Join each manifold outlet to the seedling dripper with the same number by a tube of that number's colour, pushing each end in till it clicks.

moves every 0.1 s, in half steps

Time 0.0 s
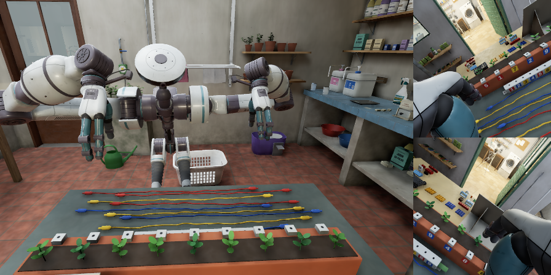C523 R424563391500600499513500401119t521486652i530630654m506630655e315551443 L553573448500600500487500599119t521514652i530370654m506370654e615567556

hold
R500496500 L500496500
R500488500e506502495 L500488500e500486504
R500474502e507498493 L500476502e501470506
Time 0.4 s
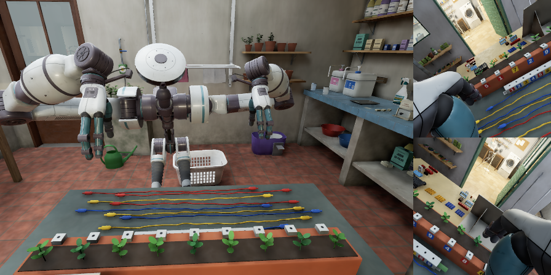C523 R424562391500600499513499401119t521486652i530630654m506630655e315551443 L553572448500600500487500599119t521514652i530370654m506370654e614566556

R500464502e507488493 L500466502e499456510
R500456502e508476497 L500454502e497440512
R498450502e510472497 L498450502e495430516
R500448500498500500500e510472497 L498450500498500500500e494430519
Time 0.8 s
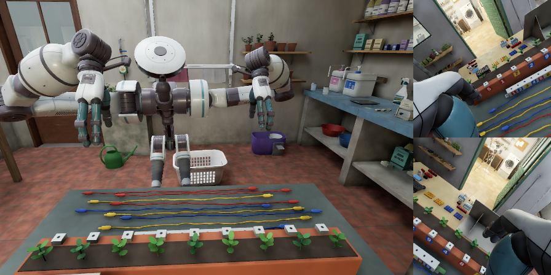C523 R424553392500600499513499401119t521486652i530630654m506630655e317547442 L552563448500600500487500599119t521514652i530370654m506370654e614554559

R500454500e508470497 L500454500e495438516
R500458500e506466501 L500456500e497444512
R500456500e504462502 L500454500e497438510
R500452500e504460502 L500454500e495436510
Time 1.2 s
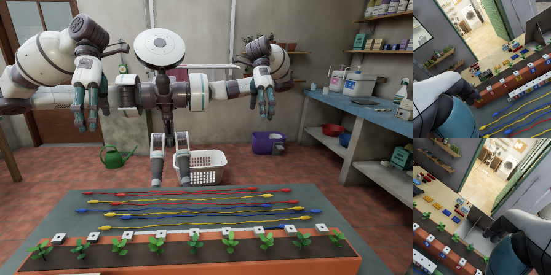C523 R424542392500600499513499401119t521486652i530630654m506630655e318540442 L552552448500600499487501599119t521514652i530370654m506370654e613540562

R500452500e504460502 L500454500e495436512
R500450500e504458502 L500450500e495434512
R500450500e504456504 L502448500e495434512
R500452500e504456504 L500450500e495436510
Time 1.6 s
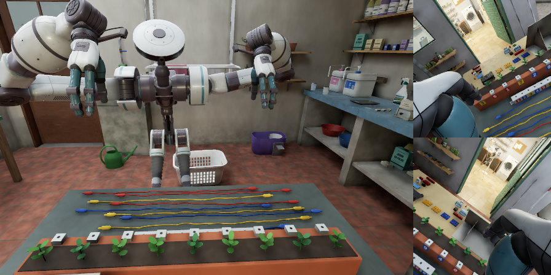C523 R424532392500600499513499401119t521486652i530630654m506630655e319531442 L553542448500600499487501599119t521514652i530370654m506370654e611526565

R500454500e502458504 L500456500e495440510
R500456500e502460504 L500456500e495440510
R500454500e502458504 L500454500e493436513
R500456500e503460506 L500456500e495442510
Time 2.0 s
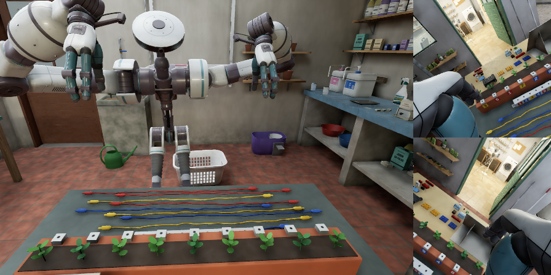C523 R424523392500600499513499401119t521486652i530630654m506630655e320523443 L553534448500600499487501599119t521514652i530370654m506370654e610513567

R500460500e503462506 L500458500e495442510
R500460500e501460506 L500460500e495442510
R500458500e503458508 L500458500e493436513
R500462500e503462508 L500462500e493438513
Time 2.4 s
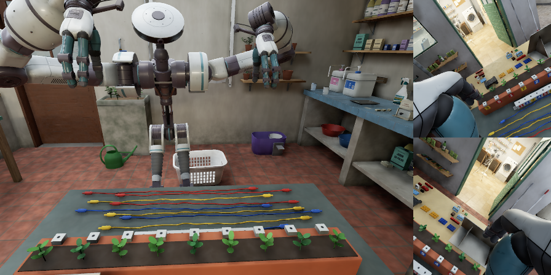C523 R424514392500600499513499401119t521486652i530630654m506630655e321514444 L552524448500600499487501599119t521514652i530370654m506370654e609500570

R500468500e501464508 L500466498e493438511
R500480498e499470510 L500478498500500500500e495444509
R500492496 L502490498e497462506
R500502496502500500500 L502500498502500500500e498480502
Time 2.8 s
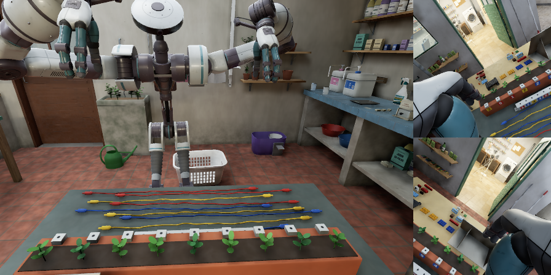C523 R424510391500600499513499401119t521486652i530630654m506630655e320508446 L553520448500600500487500599119t521514652i530370654m506370654e608488572

hold
hold
hold
hold
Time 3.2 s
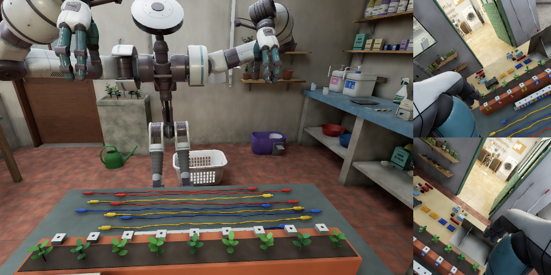C523 R424511391500600500513500401119t521486652i530630654m506630655e320509446 L553521448500600500487500599119t521514652i530370654m506370654e608488571

R500496502
B497504499
B492510498
B487516496
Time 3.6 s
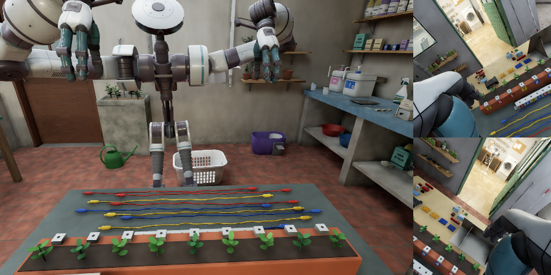C523 R424511392500600500513500401119t521486652i530630654m506630655e322508448 L553521449500600501487500599119t521513652i530370654m506370654e609488573

B483521495
B479526494
B475530493
B473533492
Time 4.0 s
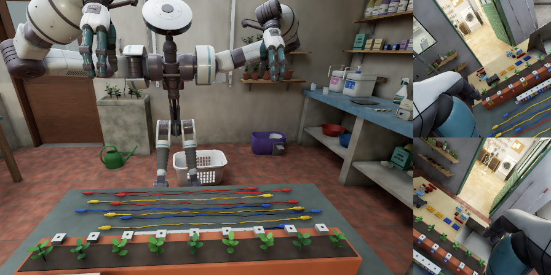C523 R432511404500600500511500401119t521486652i530630654m506630655e329508459 L562520458500600500489500599119t521514652i530370654m506370654e618488579

B471536492
B470538491
B469539491
B469538491
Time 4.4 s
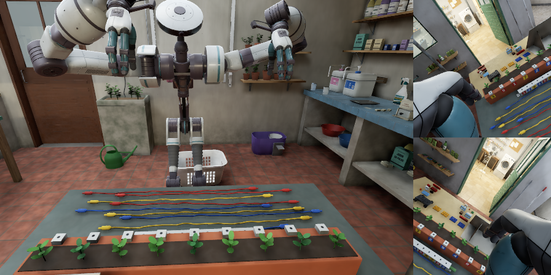C523 R442511419500600500508500400119t521486652i530630654m506630655e340508476 L573520469500600500492500600119t521514652i530370654m506370654e632488589

B469537492
B471535492
B474533492
B477529493
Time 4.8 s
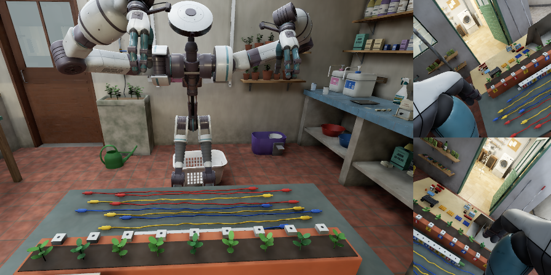C523 R450510431500600500506500400119t521486652i530630654m506630655e351508492 L583520479500600500494500600119t521514652i530370654m506370654e646488598

B481524494
B484519496
B489514497
B493508498
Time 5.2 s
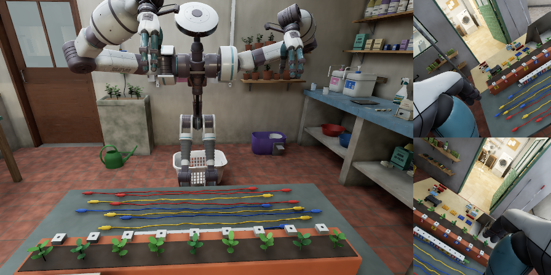C523 R457510439500600499505499400119t521486652i530630654m506630655e357508501 L590520485500600500495500600119t521514652i530370654m506370654e654488603

hold
hold
hold
hold
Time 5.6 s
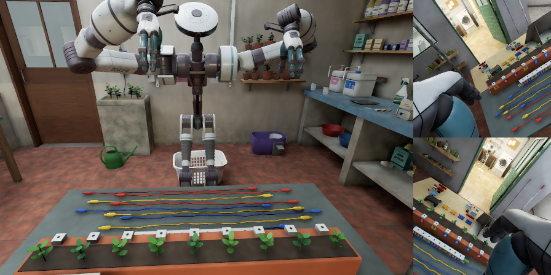C523 R456511439500600500505500400119t521486652i530630654m506630655e358508502 L589520485500600500495500600119t521514652i530370654m506370654e654488604

hold
hold
hold
Li498500500m500515500
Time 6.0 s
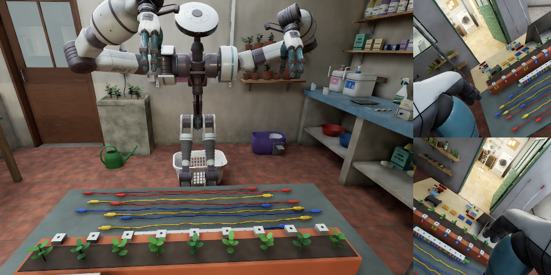C523 R456510439500600500505500400119t521486652i530630654m506630655e358508502 L589520485500600500495500600119t521514652i530370654m506370654e654488604

Li495500500m500548488
Li493500499m502569459
R500500500 Li494500499m503558442
Lm503529452
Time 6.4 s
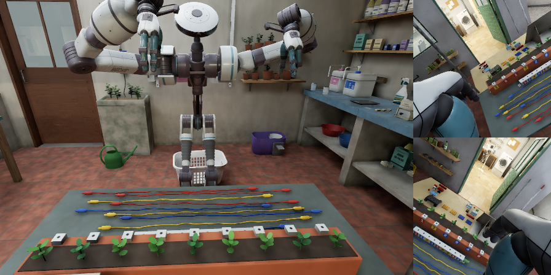C523 R456511439500600500505500400119t521486652i530630654m506630655e358508502 L589520485500600500495500600086t521514652i523371653m508443608e654488604

hold
Lm500501493
Lm500500498
hold
Lm500500499
Ri499500500m500492500
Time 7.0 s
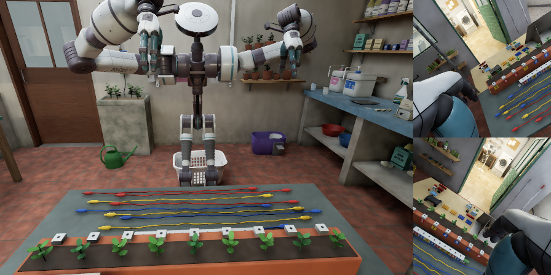C523 R456511439500600500505500400119t521486652i530630654m506630655e358508502 L589520485500600500495500600085t521514652i522371653m509446593e654488604

Ri496500500m500468494
Ri493500499m501438471
Ri493500499m502435445
hold
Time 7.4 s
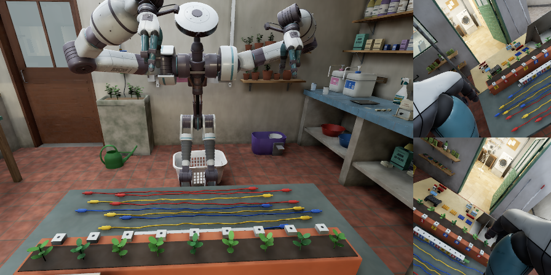C523 R456511439500600500505500400093t521486652i524629653m507569627e358508502 L589520485500600500495500600085t521514652i522371653m509446593e654488604

Rm502485471
Rm501497491
Rm501499493
hold
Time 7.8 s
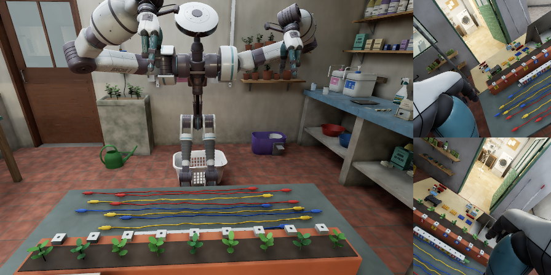C523 R456511439500600500505500400085t521486652i522629653m509554595e358508502 L589520485500600500495500600085t521514652i522371653m509446593e654488604

Rm500500496
L502502500
L506504497
L512510497500498500500
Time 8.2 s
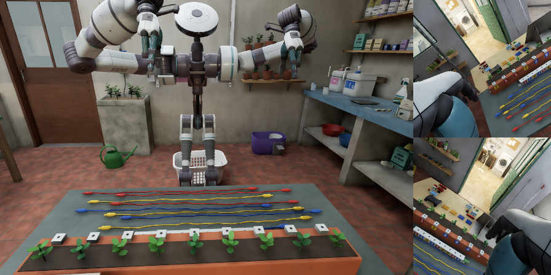C523 R456511439500600500505500400086t521486652i522629653m509554593e358508502 L590521485500600500495500600085t521514652i522371653m509446593e655489604

L520516494500496500500
L527524492500496500500
L533532487500494500500
L537540485498494500500
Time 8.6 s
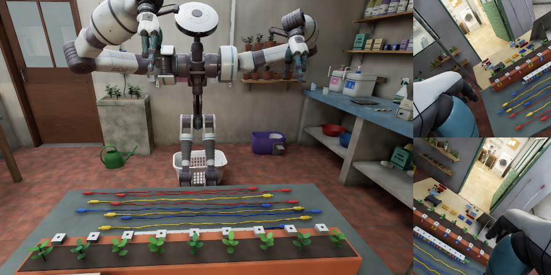C523 R456510439500600500505500400086t521486652i522629653m509554593e358508502 L596526483500600500491500600085t521514652i522371653m509446593e656495603

L537548483500494500500
L536554479500494500500
L534560477502494498500e510574479
L528566473502494498500e509584469
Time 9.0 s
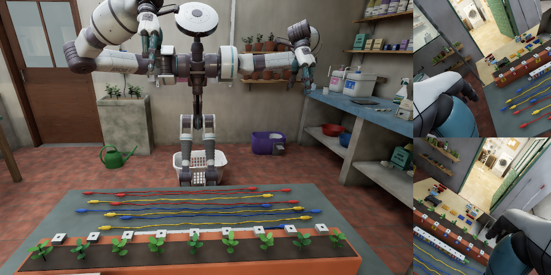C523 R456510439500600500505500400086t521486652i522629653m509554593e358508502 L603538478499600500487500599085t521514652i522371653m509446593e659511600

L519572468e505586465
L511576465502496496500e503588462
L503578462e496590450
L490576457501500494500e490592439
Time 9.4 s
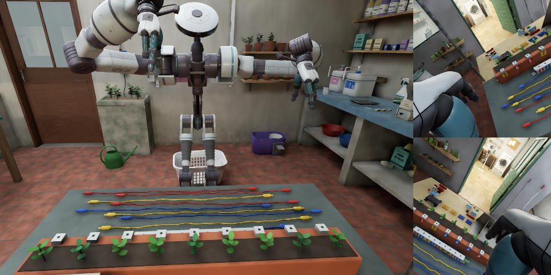C523 R456510439500600500505500400086t521486652i522629653m509554593e358509502 L605553471501600502485499599085t521514652i522371653m509446593e659528592

L478580452503502494500e486592431
L470570453501502492500e482578433
L461568451501502492500e478574430
L454560454501504492500e473566428
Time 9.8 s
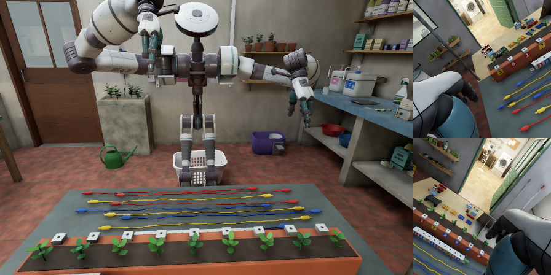C523 R456511439500600500505500400086t521486652i522629653m509554593e358508502 L600566462505600503486498599085t521514652i522371653m509446593e656545578

L448552455501506490500e471558426
L446544457499506490500e467550429
L444538459499506490500e468542433
L444532463499506490500e468534439
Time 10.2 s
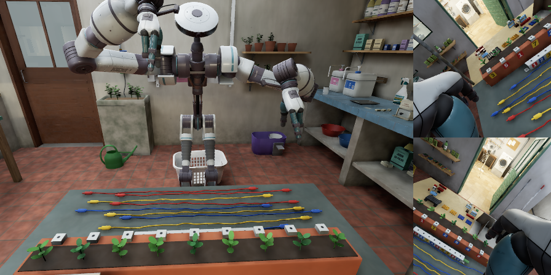C523 R456510439500600500505500400086t521486652i522629653m509554593e358508502 L590576453512599503490498599085t521514652i522371653m509446593e649556563

L447526467497506490500e471528444
L453518470497506492500e474522452
L460514478497506494500e478518462
L468510483497504494500e481512468
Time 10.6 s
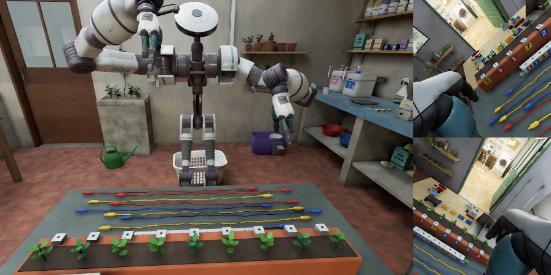C523 R456511439500600500505500400086t521486652i522629653m509554593e358508502 L579580446518598501495499600085t521514652i522371653m509446593e644561553

L477508488e486508475
L485502491500502498500
hold
hold
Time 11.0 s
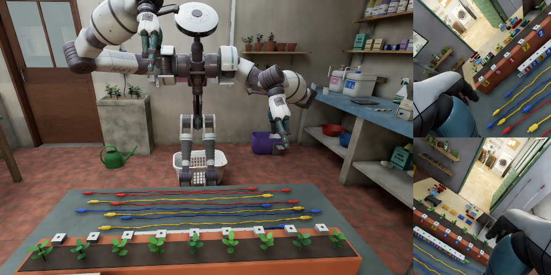C523 R456511439500600500505500400086t521486652i522629653m509554593e358508502 L576581445520598501496500600085t521514652i522371653m509446593e642562549

hold
hold
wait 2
R500502502502500498500
R502504504502502496500
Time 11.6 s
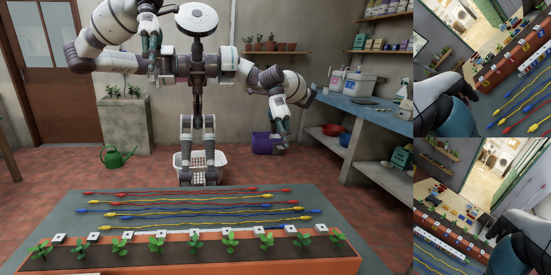C523 R456511439501600500505500400086t521486652i522629653m509554593e358509502 L577581445520598501496500600085t521514652i522371653m509446593e642562549

R502506504503502492500
R503506506505502490500
R503508508507502487500
R505508510509504485500
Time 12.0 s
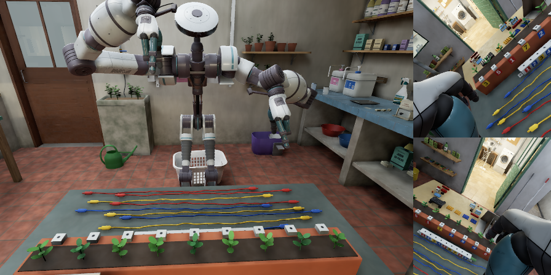C523 R457512441509600504503504400086t521486652i522629653m509554593e356511503 L577581445520598501496500600085t521514652i522371653m509446593e642562549

R505510512511504483500
R505510514510506481500e490530505
R505510516512506479500
R504510518514508477500
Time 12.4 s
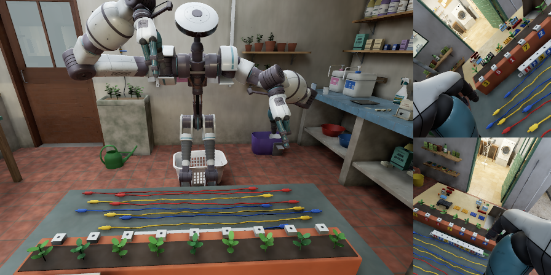C523 R459514444523597511500511401086t521486652i522629653m509554593e355516504 L577581445520598501496500600085t521514652i522371653m509446593e642562549

R504508518516508474500
R504508520518508472500e483538514
R504506522519510470500e485540513
R502506524521512470500e482538518 L500502500
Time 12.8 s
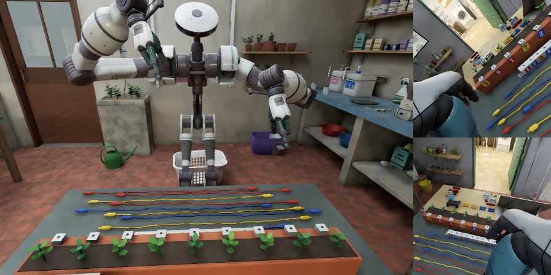C523 R461515449543588520497524403086t521486652i522629653m509554593e351523507 L577581445520598501496500600085t521514652i522371653m509446593e642562549

R500502526523512468500e482538520
R499498528525512468500e480540522
R495496529529514465500e480540524
R495492529531514465500e476540528
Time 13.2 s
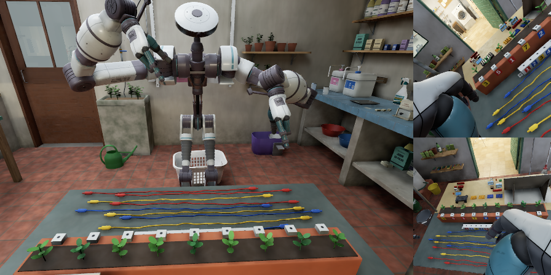C523 R461514455564571530496543410086t521486652i522629653m509554593e347531512 L577581445520598501496500600085t521514652i522371653m509446593e642562549

R491490529531516465500e479542530
R489484529533516465500e477540532
R485482530535516465500e477540534
R481480530537516465500e475540538
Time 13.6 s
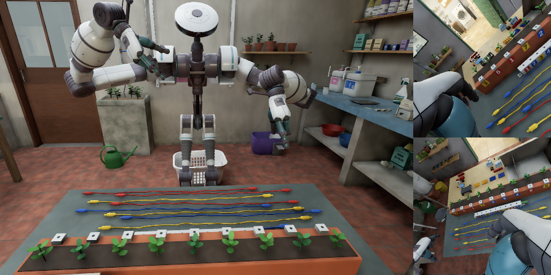C523 R460510462583544535499563423086t521486652i522629653m509554593e342539518 L577581445520598501496500600085t521514652i522371653m509446593e642562549

R479474530539516462500e476538540
R493466531542514458500e477536538
R523454528540508448500e488532527
R550442522533500445500e497526512
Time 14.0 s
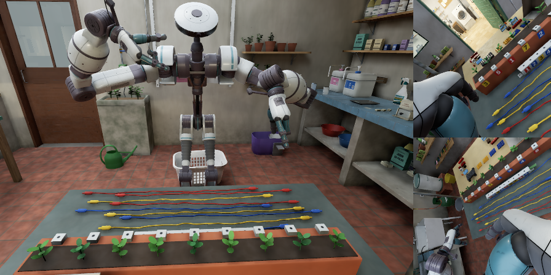C523 R461500468594505535517580442086t521486652i522629653m509554593e338546526 L576581445520598501496500600085t521514652i522371653m509446593e642562549

R561438511529498443500e504522502
R556436503529500443500e508522497
R546436496531504443500e506522499
R531438489535506443500e506522501
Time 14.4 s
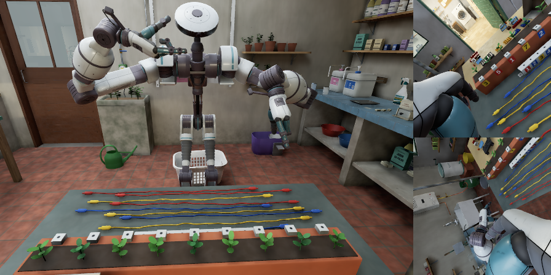C523 R472484468587462531548578459086t521486652i522629653m509554593e339550526 L577581445520598501496500600085t521514652i522371653m509446593e642562549

R520438478539508442500e506522501
R511444467541508444500e506522501
R502456456545510448500e508524499
R493466446550512449500e506524501
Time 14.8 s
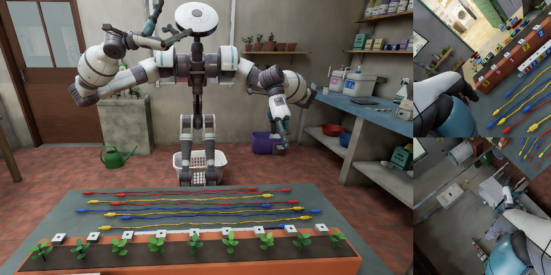C523 R472473462570429512571566476086t521486652i522629653m509554593e340554525 L577581445520598501496500600085t521514652i522371653m509446593e642562549

R486480437552514451500e506524501
R482494429552516453500e508522501
R477512424556518455500e508524501
R475530422559518459500e508522501
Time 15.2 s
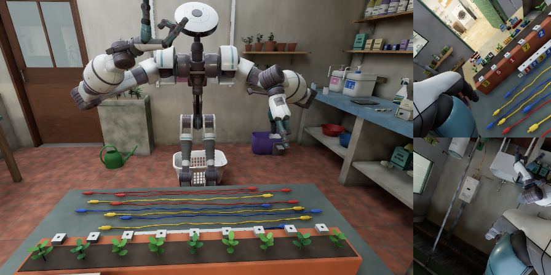C523 R467469446542412476588545489086t521486652i522629653m509554593e342558526 L577581445520598501496500600085t521514652i522371653m509446593e642562549

R473550418561518462500
R471564420561520464500
R471580424561522468500e508522501
R474598432562522472500e510524501
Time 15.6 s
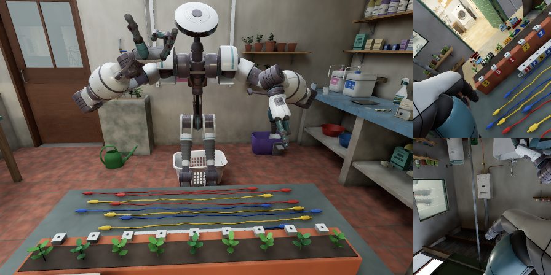C523 R459485426512428432597523492086t521486652i522629653m509554593e343563526 L577581445520598501496500600085t521514652i522371653m509446593e642562549

R474608438566520472500e508518501
R469604449569518466500e506508499
R466596457574516455500e504500496
R465590467574514447500e501492494
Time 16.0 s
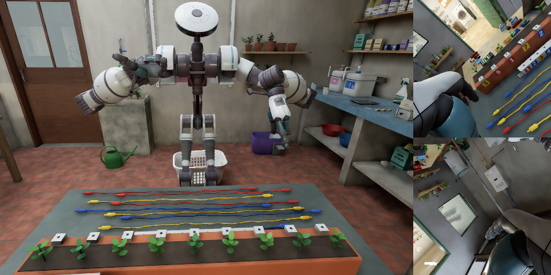C523 R451507414488469406599501487086t521486652i522629653m509554593e344566527 L577581445520598501496500600085t521514652i522371653m509446593e642562549

R464584479571516445500e499490494
R463588487568520448500e498492496
R457592494564522450500e496494500
R450598499560526452500e493496507
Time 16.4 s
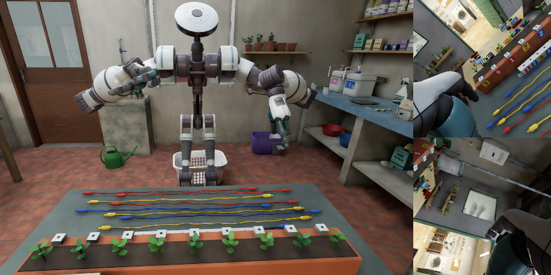C523 R442528412473522406591475468086t521486652i522629653m509554593e344564526 L577581445520598501496500600085t521514652i522371653m509446593e642562549

R444600503558530457500e491498511
R445594509555532459500e491498511
R447590517549534461500e491498511
R452584522545536464500e491498511
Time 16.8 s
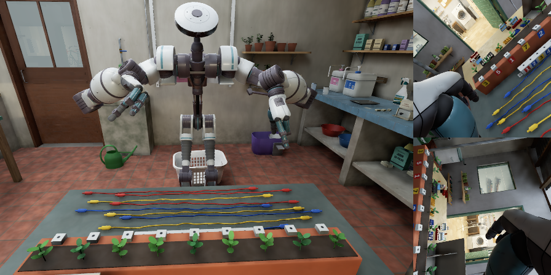C523 R431550415467562429572468438086t521486652i522629653m509554593e342564529 L576581445520598501496500600085t521514652i522371653m509446593e642562549

R456574526541536468500e493498509
R459566530539534470500e493498509
R461566532536534473500e493500511
R465556531532534477500e495498509
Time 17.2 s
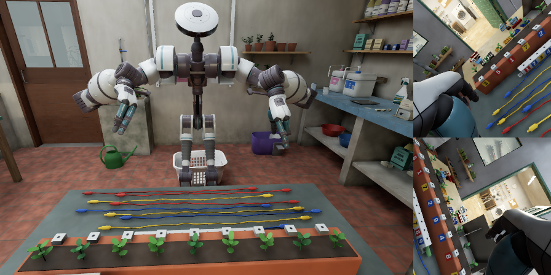C523 R423564421469583454551473418086t521486652i522629653m509554593e340564532 L577581445520598501496500600085t521514652i522371653m509446593e642562549

R469548533530532479500e497498506
R471544533526530482500e497500506
R475538530523528486500e496500504
R476532528521526488500e498498502
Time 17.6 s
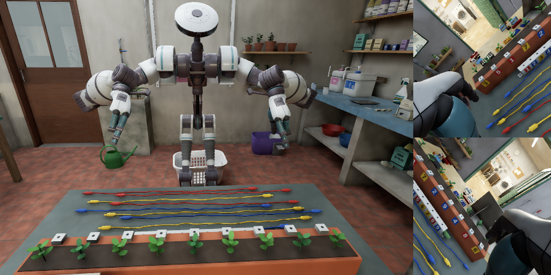C523 R417574430474594479526486405086t521486652i522629653m509554593e338564534 L577581445520598501496500600085t521514652i522371653m509446593e642562549

R480528526519524490500e498498502
R482524524517522490500e496498504
R486520521513520493500
R487516517512516495500
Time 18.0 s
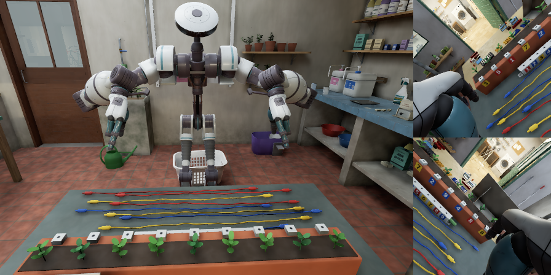C523 R413579435478597493511496401086t521486652i522629653m509554593e338564535 L577581445520598501496500600085t521514652i522371653m509446593e642562549

R489512515510512495500
R491508511506510497500
R495504507504506500500
R498502502
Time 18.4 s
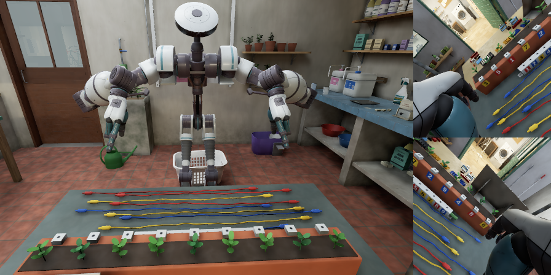C523 R412581438480598499505500400086t521486652i522629653m509554593e338564535 L577581445520598501496500600085t521514652i522371653m509446593e642562549

hold
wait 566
R500502498i500497501 L500502498i499502501
R496510480500500502500t500503501i500489502 L497508484500500496500t500496501i499511502
R490518459499500508500t500507502i500486502 L493518466499498490500t500493501i500515502
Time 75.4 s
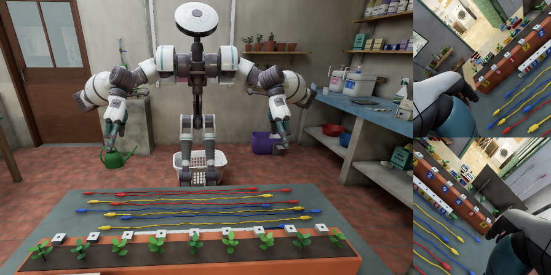C523 R412582436479598499505500400083t521487652i522626654m509554593e338565535 L576582444520598501496500600083t521513652i521373654m509446593e641563548

R484530435497500512500t500510501i500486501 L487530445499498486500t500490501i500515501
R481538421495498514500t500511501i500489500e525510470 L486538433499498484500t500490501i500511500
R481542417493498517500t500511500i500489500e527510467 L486542433498498482500t500489500i500510500
R483538421494498519500t500510500i500489500e529510467 L486538437496498480500t500489500i500511500
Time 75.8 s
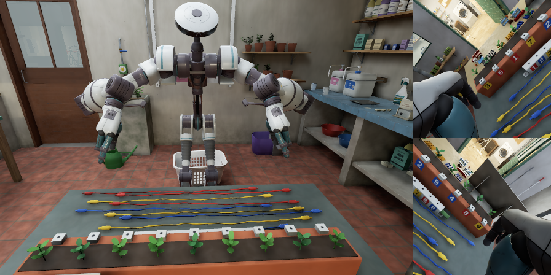C523 R408587423471596497505499400064t522498654i522611655m509554593e343567528 L575588433529596501494501600064t522502653i521390655m509446593e633567538

R484538429493498517500t500510500i500489500 L487538441496498482500t500489500i500511500
R484536433493498517500t500510500i500489500 L487536443496498482500t500490500i500511500
R484538435491498517500t500510500i500489500 L489538447496498482500t500489500i501511500
R486540437493498517500t500509499i501489500 L489540449496498482500t500490500i501511500
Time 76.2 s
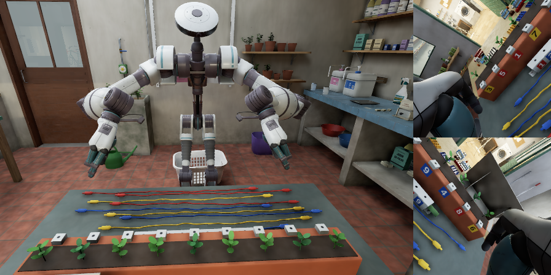C523 R404596407459591493507496400043t522511654i522595655m509554593e350570522 L572596420542591500493503600042t522488653i522405655m509446593e624571528

R487538443493498517500t500509499i501489500 L490540453496498482500t500490500i501511500
R487538447493498517500t500510500i501488500 L488538457497500484500t500490500i501511500
R490536451493498515500t500511500i501488500 L490536459497500484500t500490500i501511500e469506471
R490536455493498515500t500510500i501489500 L493534463497498484500t500490500i501511500
